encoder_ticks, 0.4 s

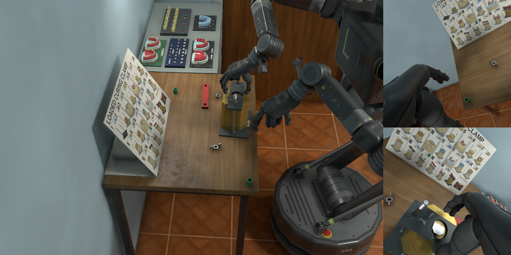R joints 105 22 -104 110 61 -87 109, 481 -52 175, 1 1 -100, 95 -31 1, 62, tips 15 8 124, 24 85 126, 7 85 125, -10 41 63, -22 40 58. L joints 89 61 -70 129 65 -90 65, 431 222 251, 1 0 -100, -100 -1 -1, 91, tips 15 7 124, 23 -98 127, 7 -101 126, -10 -40 66, -21 -39 59. Torso joints 282. Base. Camera 804 1169 1219, -9 -71 -70, -99 15 -3
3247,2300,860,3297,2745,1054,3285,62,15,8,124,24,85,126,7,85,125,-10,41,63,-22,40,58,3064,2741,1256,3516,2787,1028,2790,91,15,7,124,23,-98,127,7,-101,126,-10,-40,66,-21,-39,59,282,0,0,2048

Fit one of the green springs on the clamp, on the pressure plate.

3332,2509,882,3436,2794,1104,3104,63,15,8,124,24,85,125,6,86,125,-10,40,65,-21,39,59,3033,2736,1236,3508,2741,1035,2823,59,15,-12,125,24,-82,126,7,-82,126,-10,-40,66,-21,-39,59,282,0,0,2048
